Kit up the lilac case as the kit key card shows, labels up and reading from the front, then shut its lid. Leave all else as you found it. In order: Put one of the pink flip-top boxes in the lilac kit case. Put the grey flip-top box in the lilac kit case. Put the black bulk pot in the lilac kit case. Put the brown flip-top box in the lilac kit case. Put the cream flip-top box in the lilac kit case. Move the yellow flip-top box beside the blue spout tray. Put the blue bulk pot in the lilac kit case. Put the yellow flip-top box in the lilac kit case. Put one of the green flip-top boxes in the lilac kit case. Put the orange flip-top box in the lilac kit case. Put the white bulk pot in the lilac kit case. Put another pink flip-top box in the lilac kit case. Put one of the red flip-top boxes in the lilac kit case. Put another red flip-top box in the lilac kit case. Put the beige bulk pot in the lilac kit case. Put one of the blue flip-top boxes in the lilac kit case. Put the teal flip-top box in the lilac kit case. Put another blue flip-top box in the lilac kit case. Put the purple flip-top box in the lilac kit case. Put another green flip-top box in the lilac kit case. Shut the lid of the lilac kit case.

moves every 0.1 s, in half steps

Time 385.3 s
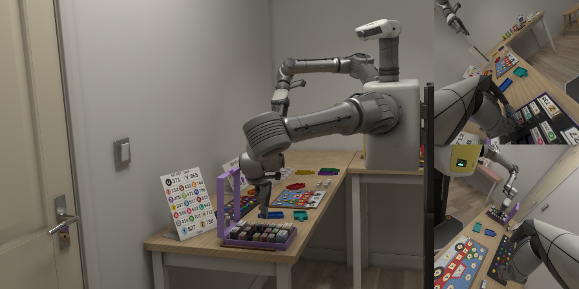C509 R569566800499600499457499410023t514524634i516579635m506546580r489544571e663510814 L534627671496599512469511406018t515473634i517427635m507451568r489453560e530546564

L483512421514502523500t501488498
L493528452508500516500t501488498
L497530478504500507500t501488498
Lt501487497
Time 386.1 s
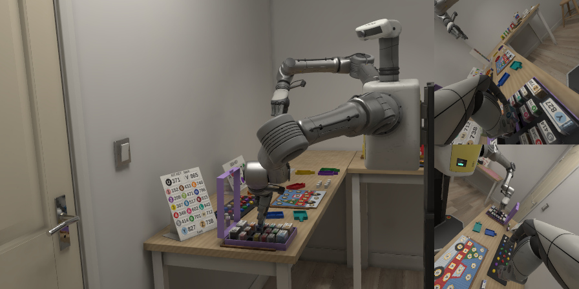C509 R569566800499600499457499410023t514524634i516579635m506546580r489544571e663510814 L532632662487598517467512406018t515473634i517427635m507451568r489453560e539547552

L502506499t501488497
L503518501t501488497
L502524499t501488497
L502524499t501488497
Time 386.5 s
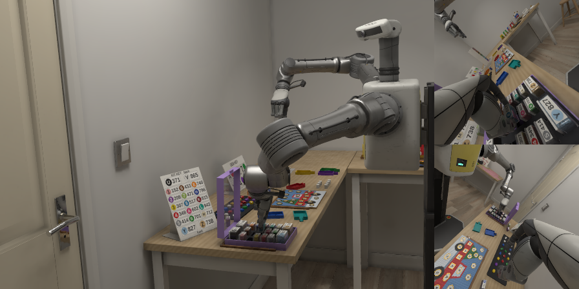C509 R569566800499600499457499410023t514524634i516579635m506546580r489544571e663510814 L532636662487598517467512406018t515473634i517427635m507451568r489453560e539550552

L502520499t501488497
L502514499t501488497
L500510500t501488497
L502506499t501488497
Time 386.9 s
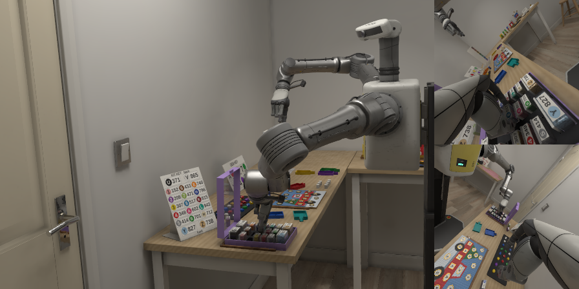C509 R569566800499600499457499410023t514524634i516579635m506546580r489544571e663510814 L532639662487598517467512406018t515473634i517427635m507451568r489453560e538553553

L503504497t501488498
L506502492t501488498
Lt501488498
L503502495497500497500t501488497
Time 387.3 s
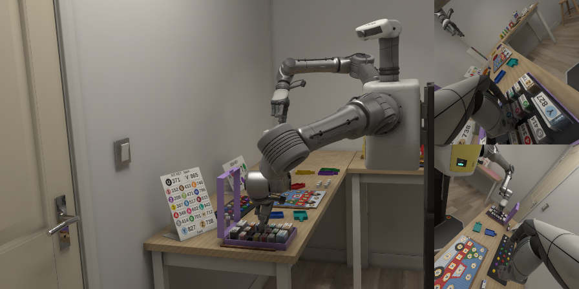C509 R569566800499600499457499410023t514524634i516579635m506546580r489544571e663510814 L532640661487598517467512406017t515473634i516427635m507451568r489453560e539553552

L498506501489500493500t501488497
L494510506481498487500t501489498
L492512509479498486500t500490498i502514497
L493512511480500485500t500490498
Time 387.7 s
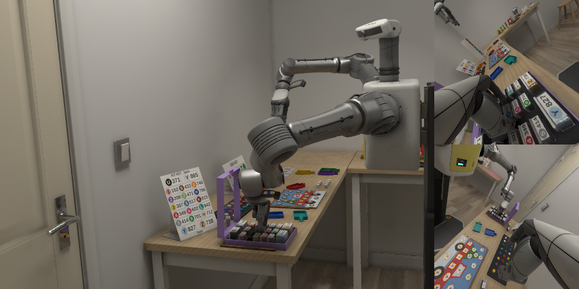C509 R569566800499600499457499410023t514524634i516579635m506546580r489544571e663510814 L531642663496600505468503405017t515472634i517426635m507451568r489453560e533550560

L496508508484500489500t500490498
L499502503492500494500t500489498
Lt500488497
Lt500488497
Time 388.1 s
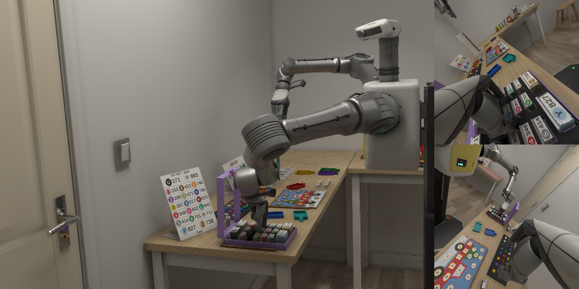C509 R569566800499600499457499410023t514524634i516579635m506546580r489544571e663510814 L531643663500600500468500405018t515473634i517427635m507451568r489453560e530548565

Lt500488497
Rt500497500i500502500 L502498499t500494499i501506499
L502496499t500501500i500501500
Li500499500
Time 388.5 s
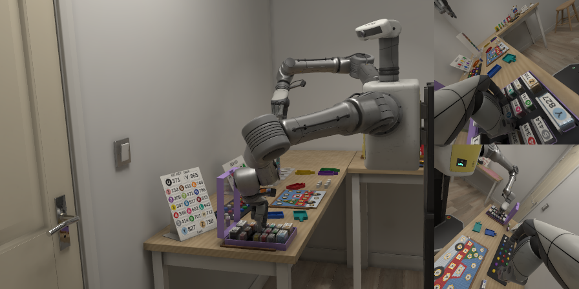C509 R569566800499600499457499410026t514522634i517580635m506547580r489544571e663510814 L531643663500600500468500405019t515474634i517426635m507451568r489453560e530548565

Lt500501500
Li500499500
L502496499t500501500i500499500
L502492499t499503500i500497500
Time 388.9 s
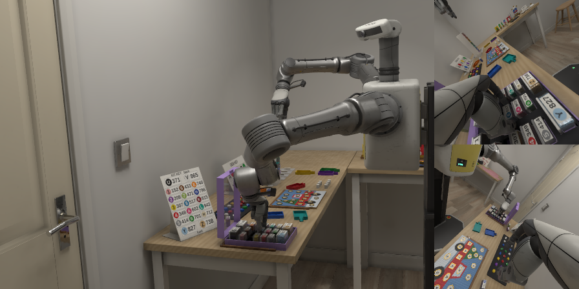C509 R569566800499600499457499410027t514521634i517581635m506547580r489544571e663510814 L531642663500600500468500405021t514475634i517424635m507451568r489453560e530548565

L501486497
R493506485500498500500 L501476497t500502500m500501503r500501503
R477522463500496500500 L502464499m500501506r500502505
R462540441500494500500 L492448484501500497500m500500506r500501506
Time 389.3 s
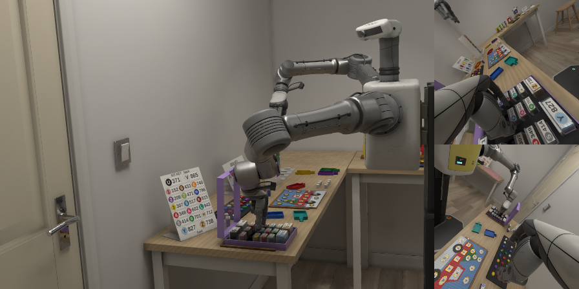C509 R566569795499600499458499409027t514521634i517581635m506547580r489544571e661510814 L531636663500600500468500405024t514477634i517422635m507452572r489454564e530545564

R447554423500492500500 L474428460505500496500m499500507r500501506
R442562412500490500500 L462414441509500495500m499500506r500501505
R440564406501490502500e409520498 L457408434509498495500m500501505r500502504
R439564404501490502500e405520493 L457406434r500501503
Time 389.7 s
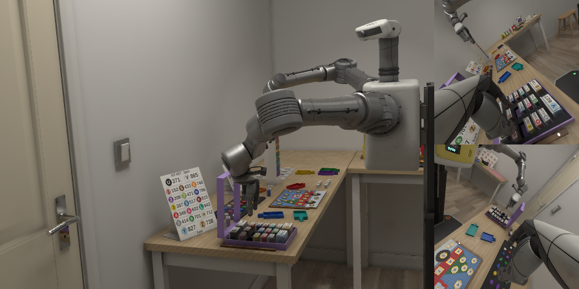C509 R553583777500600499465499406027t514521634i517581635m506547580r489544571e645514815 L522618651502600506469506405024t514477634i517422635m507453579r489456570e537531554

R437564405501490502500e399526489 L455404435503500497500m500500502r500501502
R438566407501492502500e398530483 L454404437
R438566407501492502500e398534477 L452406438
R438568407501490502500e393542470 L452404438498500501500
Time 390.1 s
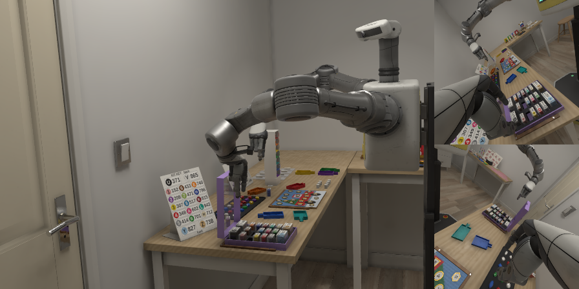C509 R539597757501600500472500404027t514521634i517581635m506547580r489544571e624520812 L512598638503600507469507405024t514477634i517422635m507453580r489457571e547522545

R436566407499490503500e393544462 L455404439496498501500
R438566407499492503500e396544454 L457404440
R438566407501492502500e398546445 L458404442494500502500
R438566407501490504500e402552439 L462410447494500502500
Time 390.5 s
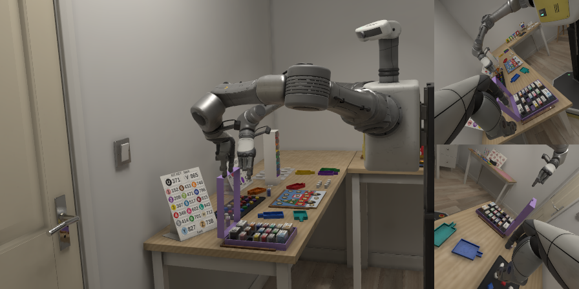C509 R525612737501600500479500402027t514521634i517581635m506547580r489544571e602529802 L503578625501600505470505405024t514478634i517422635m507453580r489457571e554516542

R437566409501490504500e404556431 L468422454494498502500
R437566409499490503500e410562424 L475436464494500502500
R438566409499492503500e418566417 L482448472494500502500
R443562416501492502500e428562414 L488464483
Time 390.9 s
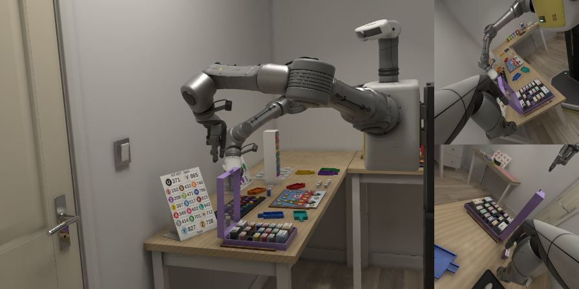C509 R511626717501600500486500401027t514521634i517581635m506547580r489544571e583541786 L497566618500600502471501404024t514478634i517422635m507453580r489457571e556513541

R450554426501492502500e442556418 L496482493
R459544440501494504500e455546428
R469536457501496504500e468536441
R483524474
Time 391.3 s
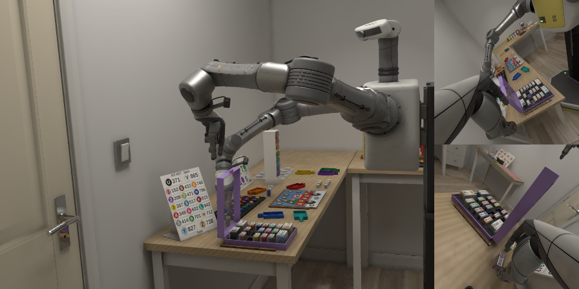C509 R503636706501600500490501401027t514521634i517581635m506547580r489544571e573551772 L496565617500600501471501404024t514477634i517422635m507453580r489457571e555512541

R494510489499498503500
hold
hold
hold
hold
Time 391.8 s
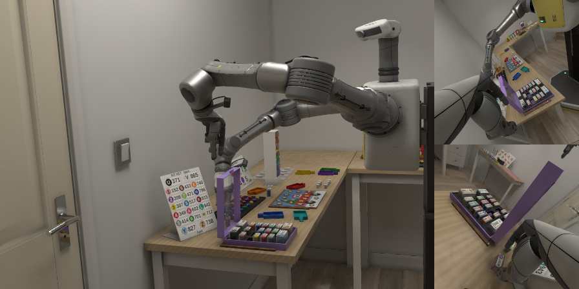C509 R502637705500600500491500400027t514521634i517581635m506547580r489544571e572552770 L497565617500600501471501404024t514477634i517422635m507453580r489457571e555512541

hold
R501496504 L506498504
hold
hold
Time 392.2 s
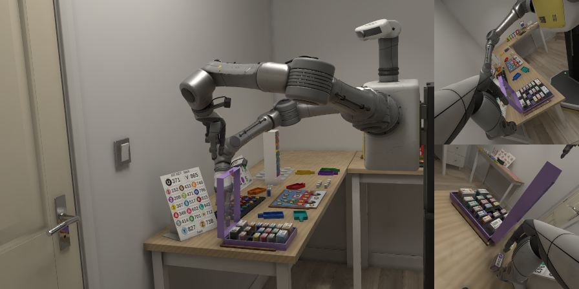C509 R502636705500600500491500400027t514521634i517581635m506547580r489544571e572552770 L497565618500600501471501404024t514477634i517422635m507453580r489457571e555512541

hold
hold
R502510499
R500522500500502500500
R500528500
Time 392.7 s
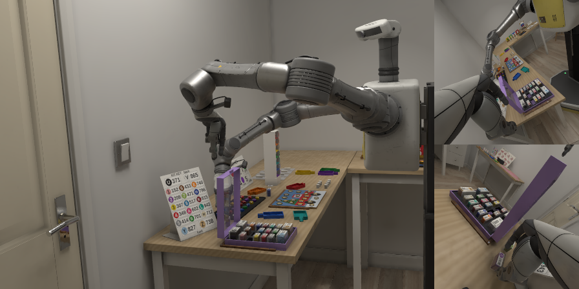C509 R502639705500600500490500400027t514521634i517581635m506547580r489544571e572554769 L497565617500600501471501404024t514477634i517422635m507453580r489457571e555512541

R503526501
R503518501
R504512501
hold
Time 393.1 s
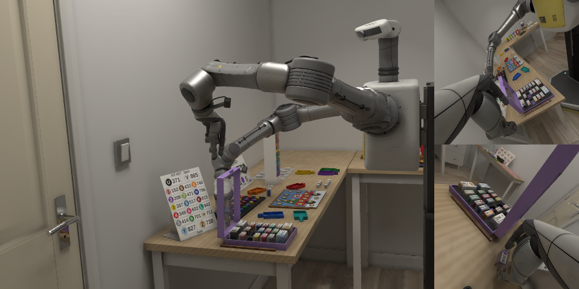C509 R501643705500600500490500401027t514521634i517581635m506547580r489544571e572558768 L497565618500600501471501404024t514477634i517422635m507453580r489457571e555512541

hold
hold
Rt501503500i500497500
Rt501505501i500495500
hold
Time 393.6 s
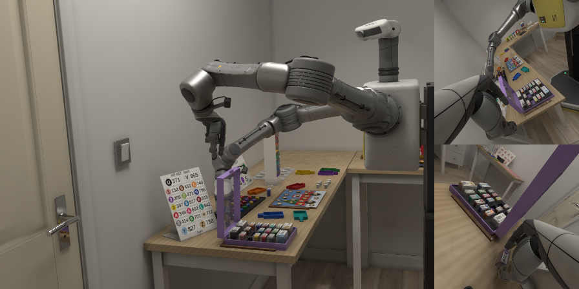C509 R502644705500600500490500401023t514523634i517579635m506547580r489544571e572558768 L497565618500600501471501404024t514477634i517422635m507453580r489457571e555512541

Rt501503500i500495500
Rt500501500i499498500
Rt500505499i500496499m500500499r500500499
Rt501509498i501491498m500500497r500500497
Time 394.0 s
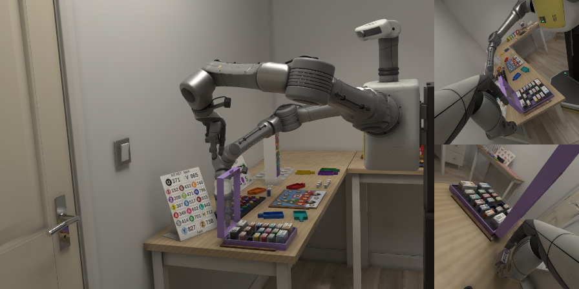C509 R502644705500600500490500401018t515527634i516575635m506547580r489544571e572558768 L497565618500600501471501404024t514477634i517422635m507453580r489457571e555512541

Rt501513497i502488497m500500496
R503494501t501512497r500500497
R503486501t501512497i501488497m500500497r500500497
R503474501t501511498m500500497r500500497
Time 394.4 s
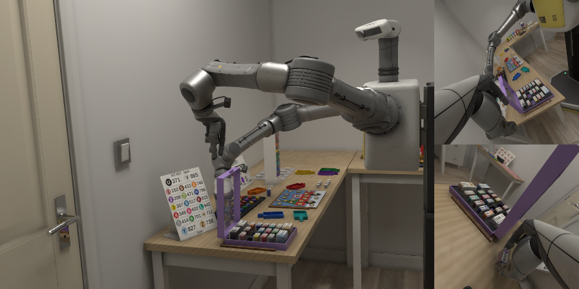C509 R502643705500600500490500401016t515528634i517574635m507547576r489544567e572557768 L497565618500600501471501404024t514477634i517422635m507453580r489457571e555512541

R503464501t501511498m500500497r500500497e496476501
R503468501t500511498m500500497r500500497
R503482501t500511497m500500497r500501497
Rt500512497m500500497r500501497
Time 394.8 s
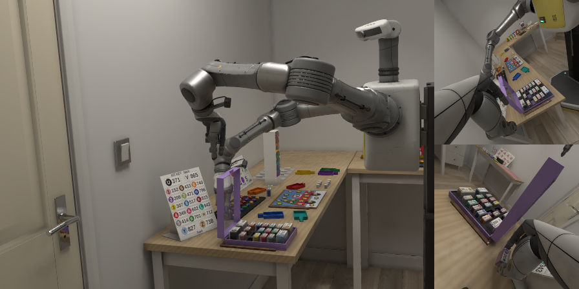C509 R502637705500600500490500401016t515528634i517574635m507547571r489544563e572553769 L497565617500600501471501404024t514477634i517422635m507453580r489457571e555512541

Rt500512497m500500497
Rt500511498m500501498r500501498
R510490511t500511498m500501498
R524478534t500511498m500501499r499501499
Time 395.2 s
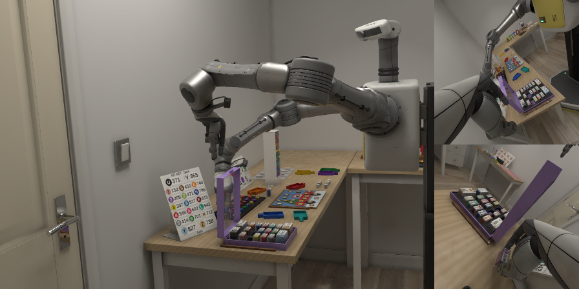C509 R503636707500600500490500401017t515528634i517574635m507548569r489545561e572552770 L497565617500600501470501404024t514477634i517422635m507453580r489457571e555512541

R547468552t500512497m500501499r499501499
R576462551501502502500t500512497e548450575 L503496503498500501500
R600464528503506503500t500512497
R612472495506508504500t500511497
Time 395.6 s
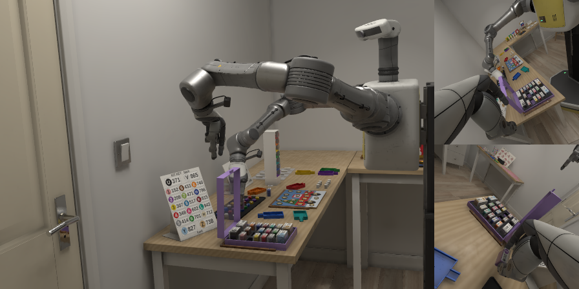C509 R519629715498600502487502401017t515528634i516574635m507548568r488546560e582541785 L497565618500600500470500404024t514477634i517422635m507453580r489457571e555512542

R605480461506510504500t500511497e518420517
R582486435506512504500t500511497e489420478
R566492417506512504500t500512498e482478477
R540494398508514506500t500511498e480556483
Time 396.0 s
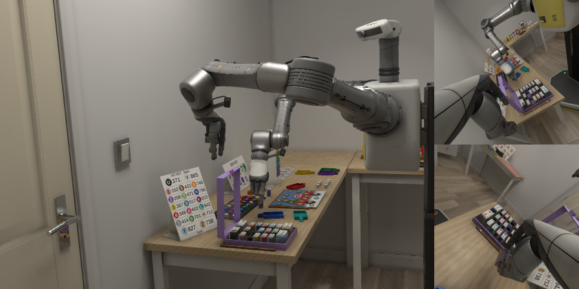C509 R534627703494600507480506402017t515528634i516574635m507548568r488546560e582528785 L497565617500600501471500404024t514477634i517422635m507453580r489457571e555512542

R511494387507516508500t500511498 Le495500504
R484494381507518508500t500512497
R466492378509516508500t500512497
R459498381509514508500t500512497
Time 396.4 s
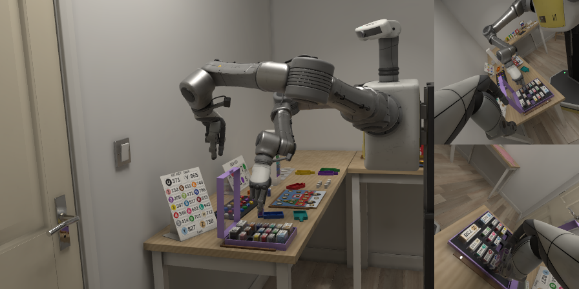C509 R531626675491598516467512406017t515528634i516574635m507548568r488546560e572542772 L497565618500600500470500404024t514477634i517422635m507453580r489457571e555512542

R457500388507514508500t500511497 L504498499
R462512403504512507500t500511497
R467520420504508505500t500511497e470526409
R474526441t500512498
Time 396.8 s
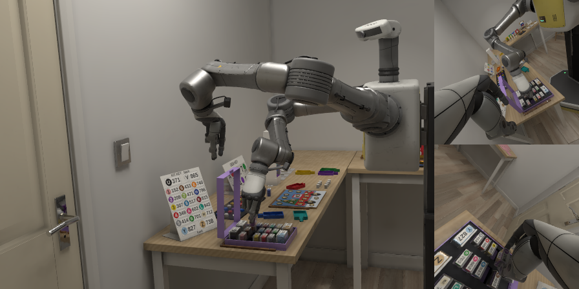C509 R523629655489597521460515410017t515528634i516574635m507548568r488546560e563547750 L497565617499600500470500404024t514477634i517422635m507453580r489457571e555512542

R482524459501502504500t500512498
R491514480t500512498
R496504495t500512497
Rt500512497
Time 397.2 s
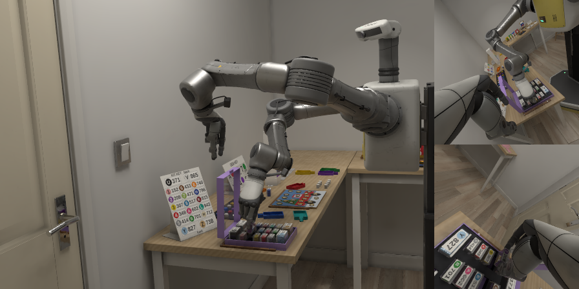C509 R521632651488597521459515410017t515528634i516574635m507548568r488546560e562550744 L497565617500600500470500404024t514477634i517422635m507453580r489457571e555512542

Rt500512497
Rt500511497
R502498506t500511497
R499500509t500511497
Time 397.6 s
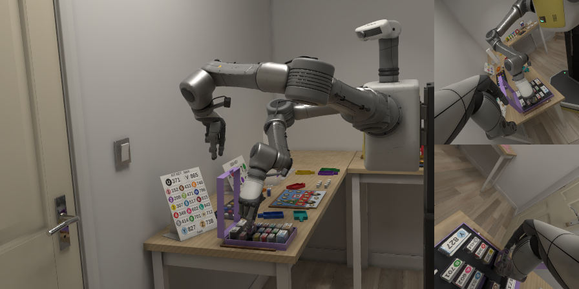C509 R520632652488597521459514410017t515528634i516574635m507548568r488546560e562551744 L497565617500600500470500404024t514477634i517422635m507453580r489457571e555512542

R499510509500502500500t500512497
R501522504t500512497
R503524501t500512497
R503520501t500512497
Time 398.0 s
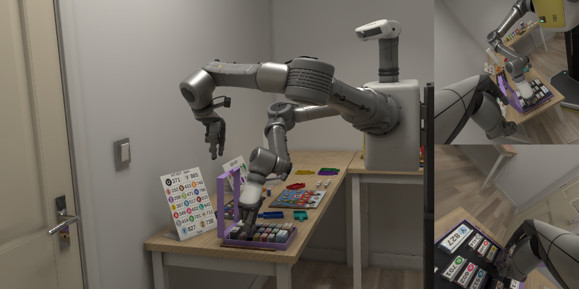C509 R520636653488597521458515410017t515528634i516574635m507548568r488546560e562554744 L497565617500600500471500404024t514477634i517422635m507453580r489457571e555512542

R503516501t500511497
R503512501t500511497
R503508501t500511497
R504506499t500512498
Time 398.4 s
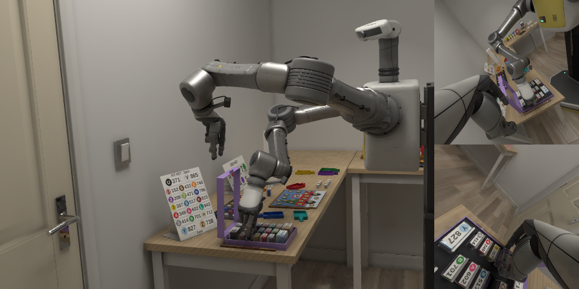C509 R520639653488597521458514410017t515528634i516574635m507548568r488546560e563556744 L497565617500600500471500404024t514477634i517422635m507453580r489457571e555512542

R505502496t500512498
R506500494t500512498
R505500496496500499500t500512497
R501502502491500497500t500512497
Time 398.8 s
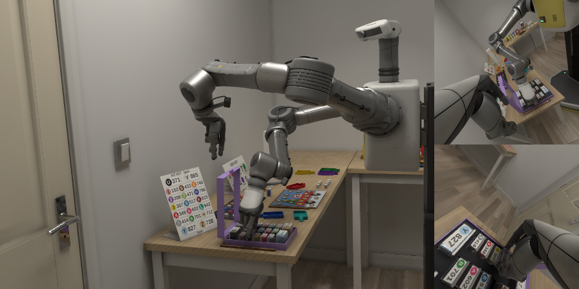C509 R521640651488597520458514410018t515527634i517574635m507548568r488546560e563558744 L497565617500600500470500404024t514477634i517422635m507453580r489457571e555512542

R497506509484500490500t500512497i501489498
R496508514479500486500t500513497i501490498
R494510515477500487500t500513497
R496510514477500489500t500512497
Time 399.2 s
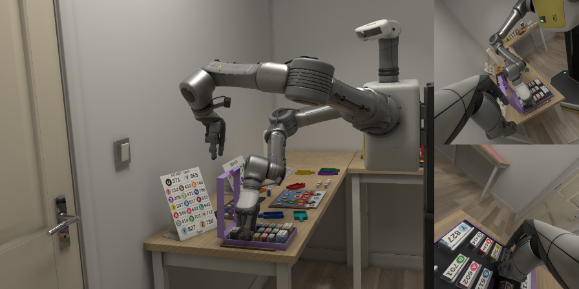C509 R519642653498600504459503409017t515528634i516574635m507548568r488546560e565560749 L497565618500600500471500404024t514477634i517422635m507453580r489457571e555512542

R497506509485500492500t500512497i502489497
Rt500512497
Rt500512497
Rt499511497
